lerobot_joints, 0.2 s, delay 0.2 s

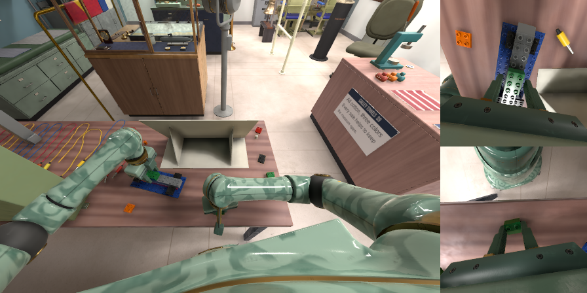R joints 36 22 -77 114 77 -122 -55, 275 -51 19, 0 0 -100, 3 100 0, 30. L joints 44 31 -51 94 90 -121 -30, 459 191 69, 0 -1 -100, 89 -46 0, 44. Torso joints 382. Base. Camera 124 -17 612, 60 -14 -79, -23 -97 0
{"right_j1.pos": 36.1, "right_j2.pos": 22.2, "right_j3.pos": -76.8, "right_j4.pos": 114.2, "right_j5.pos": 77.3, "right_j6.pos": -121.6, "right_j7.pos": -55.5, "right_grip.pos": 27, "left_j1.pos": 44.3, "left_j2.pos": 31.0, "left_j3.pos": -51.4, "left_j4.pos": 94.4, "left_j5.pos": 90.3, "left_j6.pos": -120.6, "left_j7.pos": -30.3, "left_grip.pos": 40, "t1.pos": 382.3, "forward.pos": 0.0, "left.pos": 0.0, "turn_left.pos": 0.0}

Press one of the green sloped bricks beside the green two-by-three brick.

{"right_j1.pos": 36.5, "right_j2.pos": 21.9, "right_j3.pos": -75.3, "right_j4.pos": 116.6, "right_j5.pos": 81.3, "right_j6.pos": -126.4, "right_j7.pos": -44.7, "right_grip.pos": 18, "left_j1.pos": 46.6, "left_j2.pos": 37.3, "left_j3.pos": -52.7, "left_j4.pos": 105.1, "left_j5.pos": 99.6, "left_j6.pos": -126.4, "left_j7.pos": -21.5, "left_grip.pos": 40, "t1.pos": 383.3, "forward.pos": 0.1, "left.pos": -0.1, "turn_left.pos": 0.0}
